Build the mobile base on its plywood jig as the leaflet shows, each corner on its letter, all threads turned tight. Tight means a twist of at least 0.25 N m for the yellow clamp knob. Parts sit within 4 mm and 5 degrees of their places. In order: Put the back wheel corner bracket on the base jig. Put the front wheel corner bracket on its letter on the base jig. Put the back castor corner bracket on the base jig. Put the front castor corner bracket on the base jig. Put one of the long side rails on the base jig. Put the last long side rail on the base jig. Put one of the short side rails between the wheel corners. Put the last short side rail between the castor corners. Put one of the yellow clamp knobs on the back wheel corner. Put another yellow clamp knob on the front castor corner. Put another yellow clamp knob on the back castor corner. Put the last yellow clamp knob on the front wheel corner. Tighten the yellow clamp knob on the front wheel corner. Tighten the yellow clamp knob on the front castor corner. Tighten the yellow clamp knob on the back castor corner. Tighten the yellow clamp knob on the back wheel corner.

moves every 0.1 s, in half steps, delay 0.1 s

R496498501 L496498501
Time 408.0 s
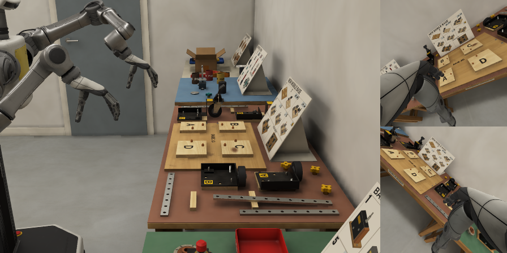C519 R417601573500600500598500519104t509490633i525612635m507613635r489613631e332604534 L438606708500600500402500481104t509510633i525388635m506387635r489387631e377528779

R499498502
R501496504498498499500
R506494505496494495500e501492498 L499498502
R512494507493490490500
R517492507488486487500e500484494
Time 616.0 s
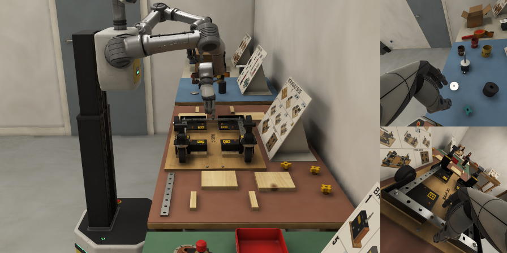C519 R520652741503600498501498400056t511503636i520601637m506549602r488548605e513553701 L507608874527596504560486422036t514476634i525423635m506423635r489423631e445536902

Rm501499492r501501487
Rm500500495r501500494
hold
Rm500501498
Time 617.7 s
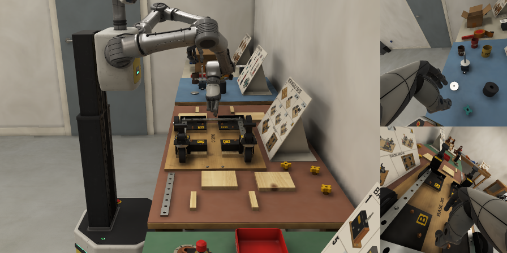C519 R526647717503600499482499402031t514516626i517578624m507547580r490543572e510546677 L507608874527596504560486422036t514476634i525423635m506423635r489423631e445536902

R524498388500526500500t500501502i501496499
R526498386502528499500t499504502i501490497m500500497r500500497
R523498384500526500500t500497499i500501500m500500499r499500500
R523498384500526500500t500501497i499503501m500500501
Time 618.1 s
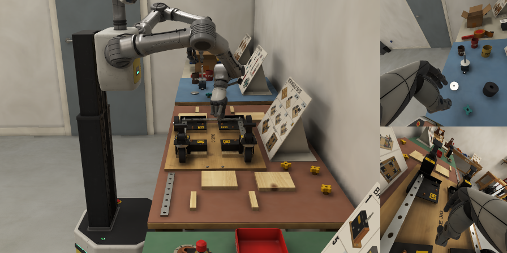C519 R530647698503600499466500406024t514520625i518574623m507547580r490543571e506546664 L507608874527596504560486422036t514476634i525423635m506423635r489423631e444536902

R519498383500526500500m500500502r500500501
R513500383500528500500t501503499
R504500382500528500500t500504499i500497499e465502442
R497498382500530500500t500509498i501491497m500500497r500501497e462500443
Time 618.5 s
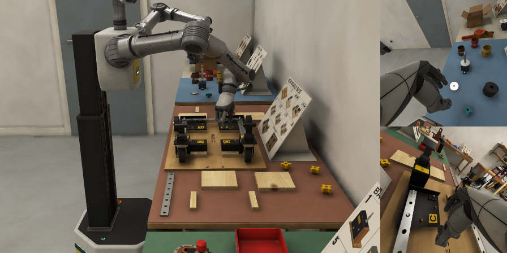C519 R534647674502600499449500414024t515521622i517577624m507547580r489543571e499547648 L507608874527596504560486422036t514476634i525423635m506423635r489423631e444536902

R490498384502530499500t500501500i500500499m499500500r500500501e460502443
R483498384500530500500t500500501i500503501m500500501r500500501
R475498384499530498500m500500502
R466498387499528498500
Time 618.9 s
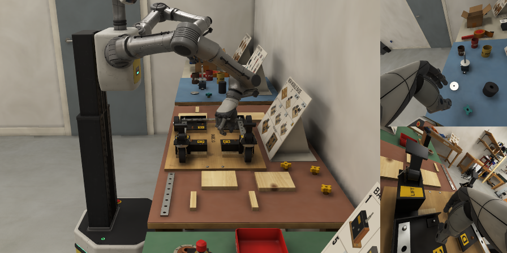C519 R532647646501600499430500429020t516525622i517575623m506547580r489543571e487547633 L507608874528596504560486422036t514476634i525423635m506423635r489423631e444536902

R458500389500528500500
R453498393500528500500
R446498397500530500500
R439498402500530500500
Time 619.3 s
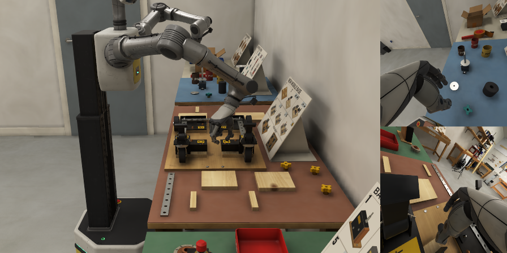C519 R523647624502600499416501445021t515525622i518576624m507547580r489543571e475547622 L507608874527596504560486422036t514476634i525423635m506423635r489423631e444536902

R432500406500528500500e447496464
R426500410500526500500e446494466
R425496412500526500500e441500466
R421498411501526502500e440502468
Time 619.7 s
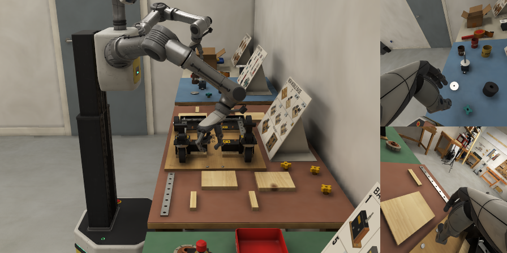C519 R511647607502600500408501461021t515525622i518576624m507547580r489543571e466546616 L507608874527596504560486422036t514476634i525423635m506423635r489423631e444536902

R421498411501526502500e443506471
R421500413500526500500
R422500417500526500500
R426500422500524500500
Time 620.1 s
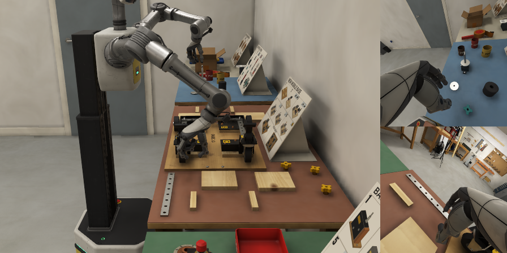C519 R495647588501600500402501479021t515525622i518576624m507547580r489543571e452547609 L506608874527596504560486422036t514476634i525423635m506423635r489423631e445536902

R432506429498522501500
R438516433498522501500
R446534441498518501500
R457554455500514500500
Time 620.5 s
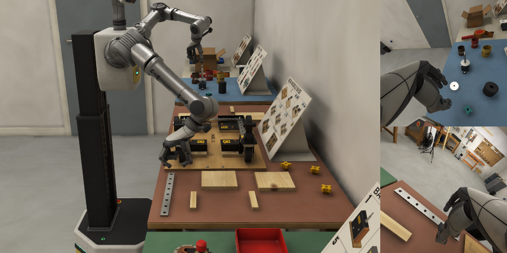C519 R481649573501600500400501496021t515525622i518576624m507547580r489543571e445549606 L506608874528596504560486422036t514476634i525423635m506423635r489423631e445536902

R472560471500508500500
R486548488
R496528499
hold
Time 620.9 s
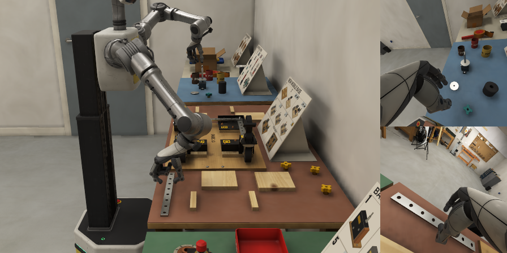C519 R475660566500600500400500503021t515525622i518576624m507547580r489543571e447557605 L507608874527596504560486422036t514476634i525423635m506423635r489423631e445536902

hold
hold
hold
R498498501
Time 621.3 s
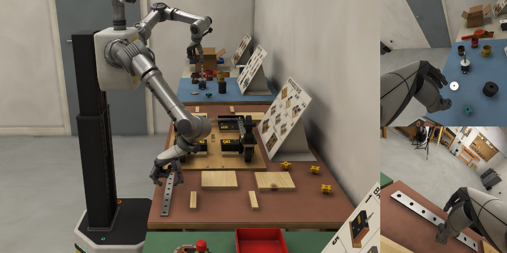C519 R475662566501600500400501502021t515525622i518576624m507547580r489543571e447558605 L506608874527596504560486422036t514476634i525423635m506423635r489423631e445536902

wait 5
R499496504
hold
hold
R499500502
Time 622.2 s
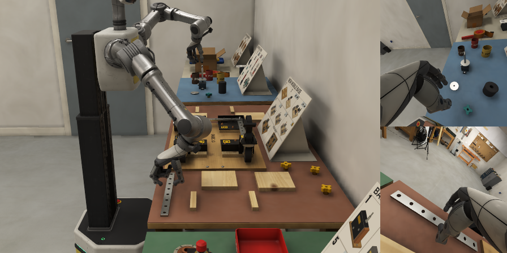C519 R475661566500600500400500502021t515525622i518576624m507547580r489543571e447557605 L507608874527596504560486422036t514476634i525423635m506423635r489423631e445536902

R499508502
R499518504
R497528505
R497532505501500502500
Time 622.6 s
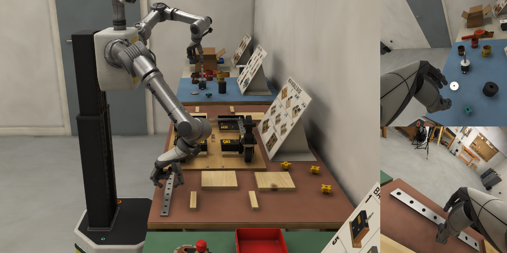C519 R475665567500600500400500503021t515525622i518576624m507547580r489543571e448560606 L507608874527596504560486422036t514476634i525423635m506423635r489423631e445536902

R499530502
R499522502
R499512502
hold
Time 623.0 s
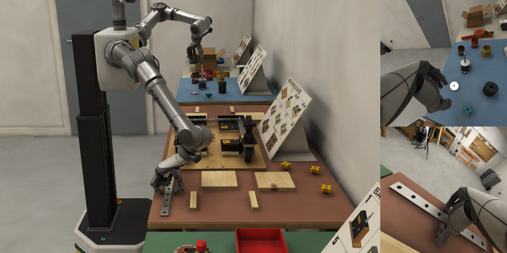C519 R475670567499600500400499502021t515525622i518576623m507547580r489543571e450563606 L507608874527596504560486422036t514476634i525423635m506423635r489423631e445536902

Ri499501500
R498500501
hold
hold
Rt500499500
R498502501
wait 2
Ri499501501
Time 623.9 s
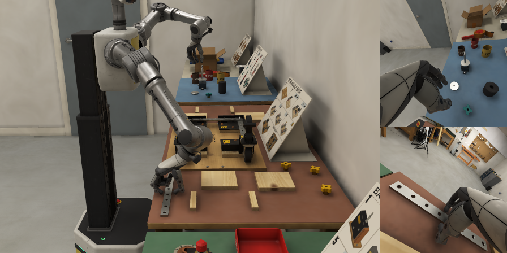C519 R475670567499600500400499502021t515525622i517576623m507547580r489543571e451564606 L507608874527596504560486422036t514476634i525423635m506423635r489423631e445536902

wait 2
Rt500503500i500498501
Rt501505501i501496501
Rt501505500
R500502500499500498500t501505500i501495500
Rt501505500i500495500
Rt501505500
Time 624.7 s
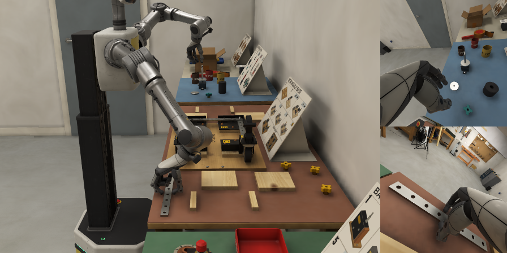C519 R474670567499600500400499503014t516530622i518573623m507547580r489543571e451564606 L506608874528596504560486422036t514476634i525423635m506423635r489423631e445536902

Rt500499500i500496501
Rt500501500i500499500
Rt500508497i501493497m500500498r500500498
Rt502517495i503486494m500500496r500500497
Rt502521492i503482491r500500497
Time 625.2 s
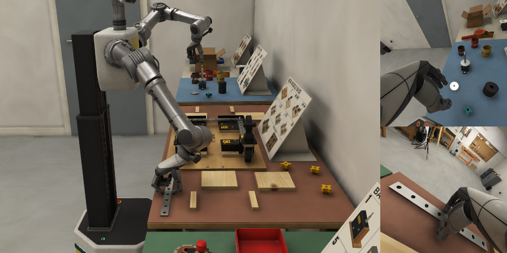C519 R475670567499600500400500503010t517532622i518570623m507547580r489543571e451564606 L506608874527596504560486422036t514476634i525423635m506423635r489423631e445536902

Rt501519493i503482492m500500497r500500497
R498498501t501519493m500500497r500500497
R498492501t501519493m500500497r500500497
R498486501t501519493m500500497r500500497
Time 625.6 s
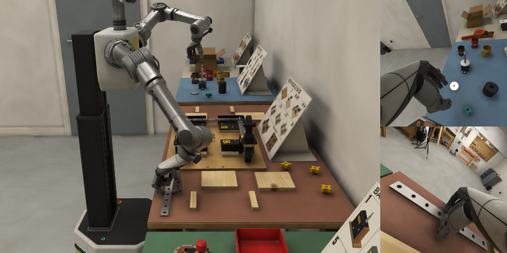C519 R475671567500600500400500503008t517534622i518569622m507547575r489543567e450564606 L507608874527596504560486422036t514476634i525423635m506423635r489423631e445536902

R498480501t501519493m500500497r500501497
R497474503t501520492m500500497r500501497
R497472503t501520492m500500497r500501497
R497472503t502520492m500500497r500501498
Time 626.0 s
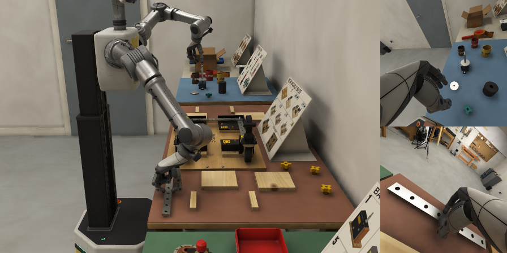C519 R475668567500600500400500503008t517534623i518568623m507547572r489544563e449562606 L507608874527596504560486422036t514476634i525423635m506423635r489423631e445536902

R499474502t501520492m500501498
R498480501t501520492m500501498r500502499
R498488501t501520492m500501499
Rt501520492m500501499
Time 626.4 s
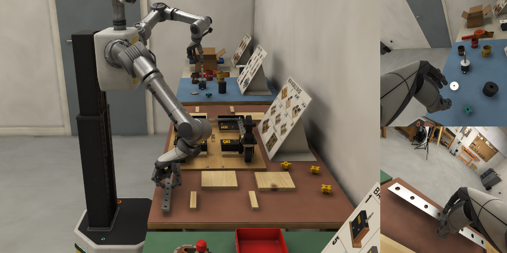C519 R475664567500600500400500503008t517534623i518568623m507548568r489546561e448559606 L507608874527596504560486422036t514476634i525423635m506423635r489423631e445536902

Rt501520491
Rt501520491
Rt501520491
Rt501520491
Rt501520491
Rt501520491
R501494504t501520491
R506494505500496500500t501520491i503483492
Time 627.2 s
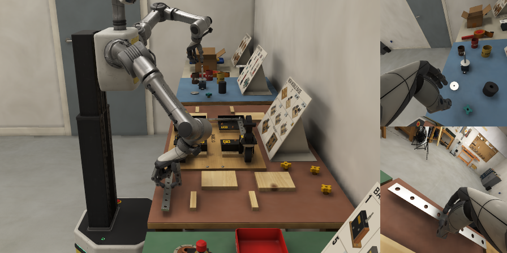C519 R475664567500600500400500503009t517534623i518568623m507549568r489547560e448559606 L507608874527596504560486422036t514476634i525423635m506423635r489423631e445536902

R512494507500492500500t501520491
R519494509500486500500t501520491
R527494513500482500500t501520491
R531494513500478500500t501520491
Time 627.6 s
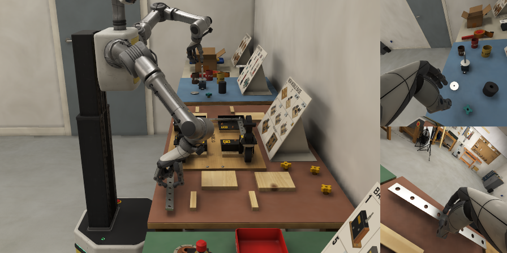C519 R478664568500600500400500495009t517534623i518569623m507549568r489547560e450559606 L507608874527596504560486422036t514476634i525423635m506423635r489423631e445536902

R533494513500478500500t501520491
R535494512499476498500t501520491
R533494513499478498500t501520491
R533494513500478500500t501520491
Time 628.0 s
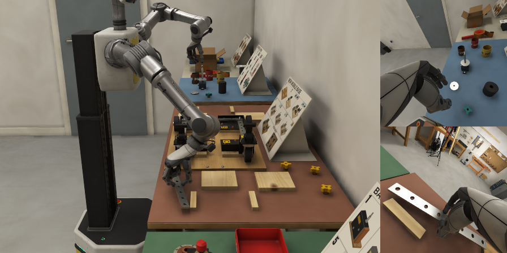C519 R484664570500600500402500481009t517534623i518569623m507549568r489547560e453558607 L507608874527596504560486422036t514476634i525423635m506423635r489423631e445536902

R526494511500482500500t501520491
R519494509500486500500t501520491
R510494505500492500500t501520491
Rt501520491
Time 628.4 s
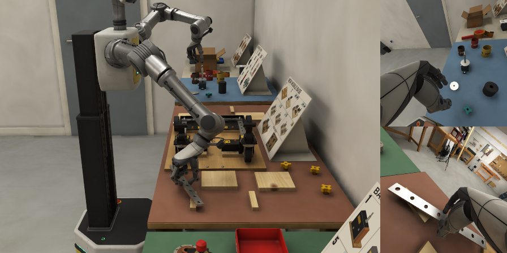C519 R490664572500600500405500468009t517534623i518568623m507549568r489547560e456558609 L507608874527596504560486422036t514476634i525423635m506423635r489423631e445536902

Rt501520491
R499494502t501520491
Rt501520491
Rt501520491
Rt501520491
Rt501520491
Rt501520491
R497498503500498500500t501520491
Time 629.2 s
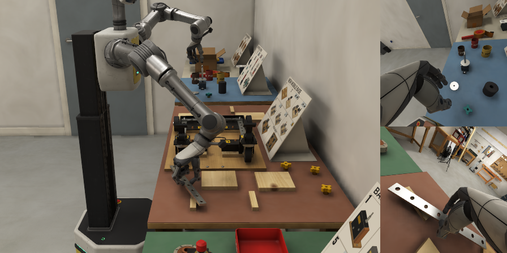C519 R491664572500600500406500467009t517534623i518568623m507549568r489547560e456558609 L507608874527596504560486422036t514476634i525423635m506423635r489423631e445536902

R497502503500494500500t501520491
R499504502499492498500t501520491
R498506501499490498500t501520491i503483493
R496508501500490500500t501520491
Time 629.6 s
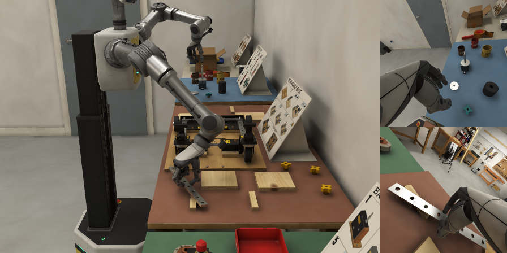C519 R491665572500600500407500463009t517534623i518568623m507549568r489547560e456559609 L507608874527596504560486422036t514476634i525423635m506423635r489423631e445536902

R496508501500492500500t501520491
R497506503t501520491i503483492
Rt501519491
Rt501519492
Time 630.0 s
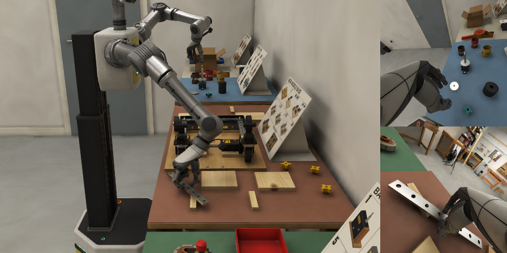C519 R491667572500600500409500459009t517534622i518569624m507549568r489547560e456559609 L506608874528596504560486422036t514476634i525423635m506423635r489423631e445536902

Rt501519492
Rt501519492
Rt501519492
Rt501519492
Rt501519492
Rt501519492
R498504501t501510497i502490496
Rt500499500i500499500
Ri500501500
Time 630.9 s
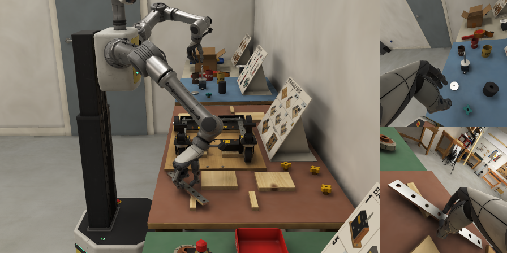C519 R491667572500600500409500459009t517534622i518569624m507549568r489547560e456559609 L506608874527596504560486422036t514476634i525423635m506423635r489423631e445536902

Rt500499500
Rt500499500i500501500
Rt500499500i500501500
Rt499495500i499505500m500500501
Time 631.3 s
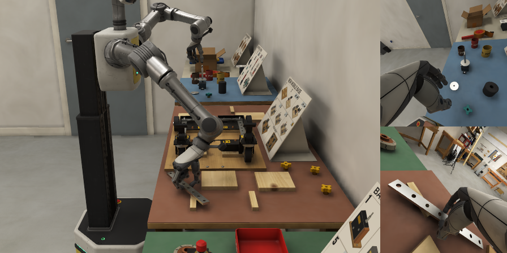C519 R491667572500600500409500459012t517532622i518571624m507549568r489547560e456559609 L507608874527596504560486422036t514476634i525423635m506423635r489423631e445536902

R498498501t499492500i499507499m500499506r500498505
Rr500497507
Rt500496500i500502500m500500506r500497507
R498492501m500500506r500499506
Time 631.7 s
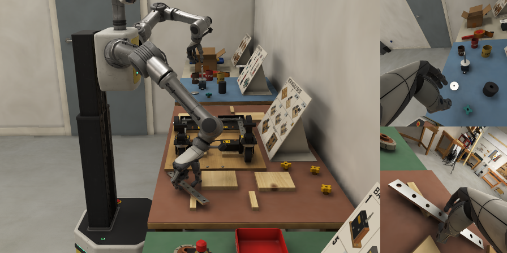C519 R491668572500600500409500459021t516525622i517577623m507548572r489545565e456560609 L507608874527596504560486422036t514476634i525423635m506423635r489423631e445536902

R498486501m500499506
R498472501r500500503
R499458502
R499454502m500500501
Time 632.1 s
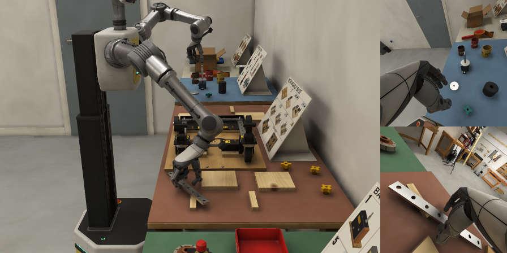C519 R491665572500600500409500459022t515524622i517577624m507547579r489544571e455558609 L507608874527596504560486422036t514476634i525423635m506423635r489423631e445536902

R496462501
R498476501
hold
hold
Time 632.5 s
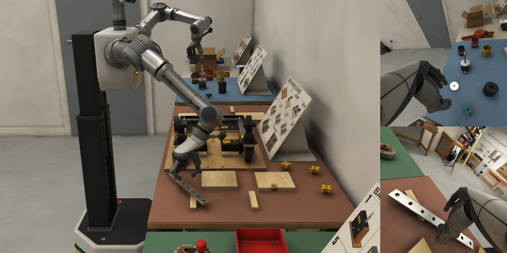C519 R491658572500600500409500459022t515524622i517577624m507547580r489543571e452554608 L506608874527596504560486422036t514476634i525423635m506423635r489423631e445536902

hold
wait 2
Rt500500501i500501501m500500501
Rt498494507i500509508m499501513r500499505
Rt496482512i502522512m498511534r499502528
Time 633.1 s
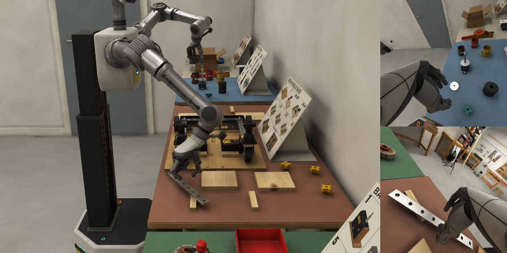C519 R491657572500600500409500459022t515524622i517578624m507547581r489543571e452554608 L507608874527596504560486422036t514476634i525423635m506423635r489423631e445536902

Rt494471511i506529510m499541550r498523552
Rt495474505i505524503m500562541r497562553
Ri506512499m502554520r499562532
Rt499492498i503504499r502542508
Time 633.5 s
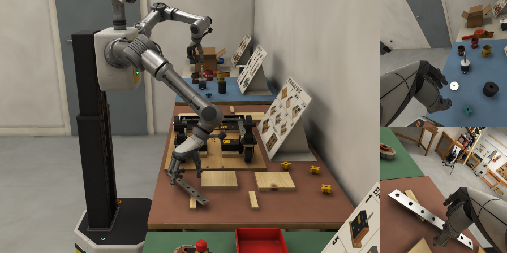C519 R491658572500600500409500459082t510497635i522608636m505582632r487565624e452554608 L507608874527596504560486422036t514476634i525423635m506423635r489423631e445536902

Rm501510499r502517498
Rr501509498
R497498505498498499500t501505500i500497500m500496500r500498499
R495498510493498498500t501509501i500494501m500491500r500492500
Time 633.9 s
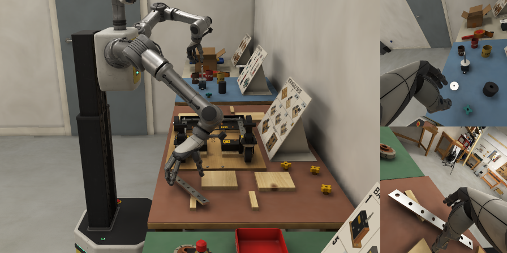C519 R491658572500600500409500459104t509490633i525612635m507612635r489610631e452554608 L507608874527596504560486422036t514476634i525423635m506423635r489423631e445536902

R492498515491496497500t502511500i500491500m500489500r500488500
R491500517490496495500t502510500i500490500m500489500r500489500
R491500513493496496500t502510500i500490500m500489500r500489500
Rt502510500i500490500m500489500r500489500
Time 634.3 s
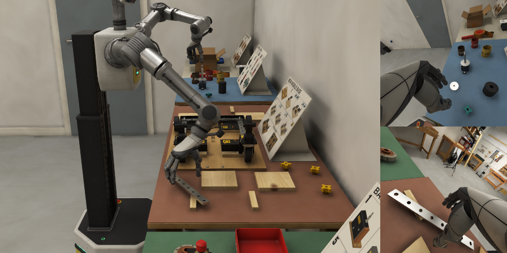C519 R490658574503600495410500457084t511502634i524602636m507601635r489599631e450552607 L507608874527596504560486422036t514476634i525423635m506423635r489423631e445536902

R499498502t502511500i500490500m500489500r500489500
Rt502511500i500490500m500489500r500489500
Rt502511500i500490500m500489500r500490500
Rt502510501i500489500m500493500r500495500
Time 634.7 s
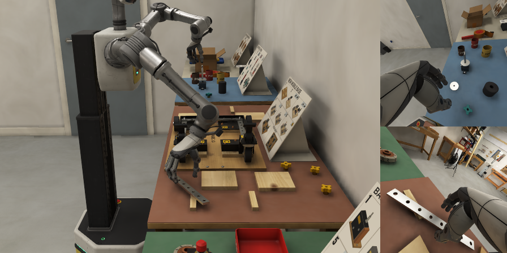C519 R490658575503600493410500456058t513514634i524589636m507587635r489585631e450551607 L507608874527596504560486422036t514476634i525423635m506423635r489423631e445536902

Rt500502500i500495500m500495500r500496500
Rt500502500i500495500m500496500
Rm500499500
Rt501509499i500494499m500498500
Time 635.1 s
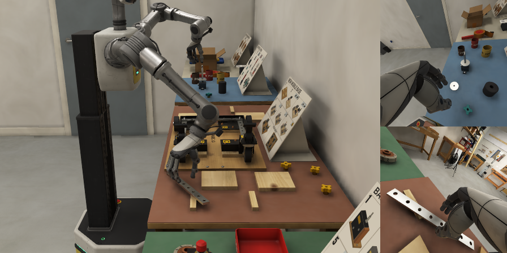C519 R490658575503600493410500456041t514522634i524579636m507578635r489578631e450551607 L507608874527596504560486422036t514476634i525423635m506423635r489423631e445536902

Rt500501500i500499500
R498502501t500503500i500497500m500498500
R498508499t500498500i500501500m499500500
R499518498t500499500m500501500e521510506
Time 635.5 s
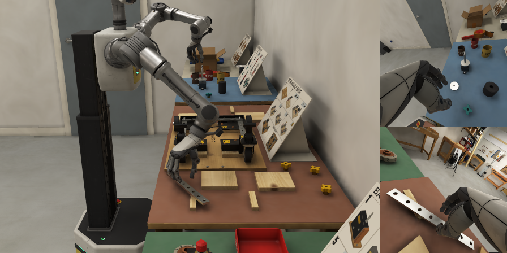C519 R490658575503600493410500456035t514525634i524576636m507577635r489578631e450551607 L507608874527596504560486422036t514476634i525423635m506423635r489423631e445536902

R499528496m500501500
R499530496
R498526499
R498516501
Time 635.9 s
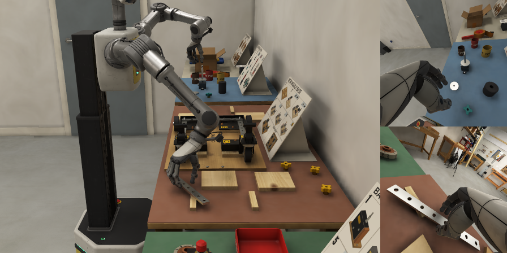C519 R490664574503600493410500456036t514525634i524577635m506578635r489578631e453554608 L507608874527596504560486422036t514476634i525423635m506423635r489423631e445536902

R498506501
hold
hold
hold
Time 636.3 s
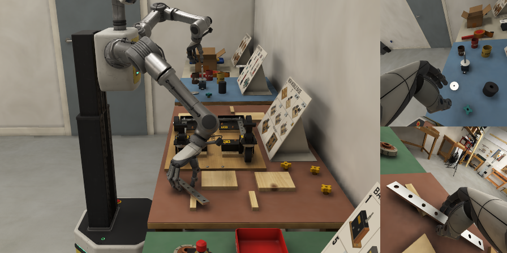C519 R490666574503600493410500456036t514525634i524577635m506578635r489578631e454555608 L507608874527596504560486422036t514476634i525423635m506423635r489423631e445536902

hold
Rt500502500i500497500m500497500r500497500
Rt501504500i500496500m500495500r500495500
Ri500496500m500495500r500495500
Rt500503500i500496500m500495500r500495500
Rt500503500i500496500m500495500r500495500
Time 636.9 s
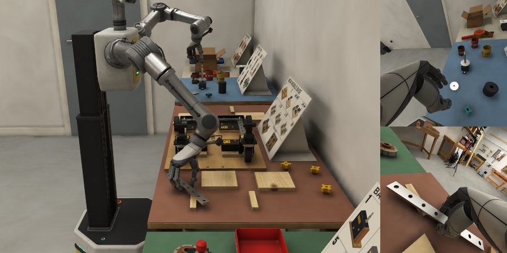C519 R490666574503600493410500456028t515528634i524573635m506573635r489573631e454555608 L507608874527596504560486422036t514476634i525423635m506423635r489423631e445536902

Ri500496500m500495500r500495500
Rt500503500i500496500m500495500r500495500
Rt500499500i500495500m500501500r499500500
Rt500503499i500498499m500499499r500499500
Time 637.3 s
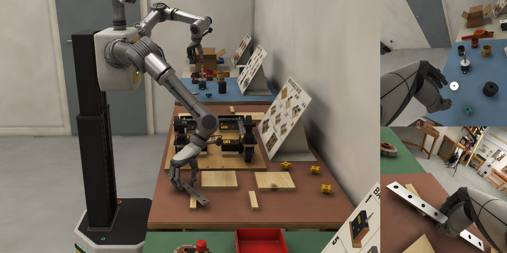C519 R490666574503600493410500456023t515529634i524569635m506568636r489568632e454555608 L507608874527596504560486422036t514476634i525423635m506423635r489423631e445536902

Rt501514497i500494498m500496498r500498499
Rt502523493i499490496m500493497r500496499
Rt502525492i499488496m500493498
R498494501t502525492i498487496m500492498r500496499
R498488501500502500500t502524492
R498478501t502524492m499492497
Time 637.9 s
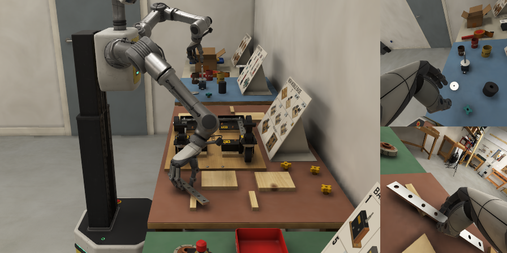C519 R490666574503600493410500456020t516532634i525568635m507568636r488567632e454555608 L507608874527596504560486422036t514476634i525423635m506423635r489423631e445536902

R499466502t502524491r500496499
R499462502t502524491i499486495
R499464502t502524492
R497474503t502524492r500496499
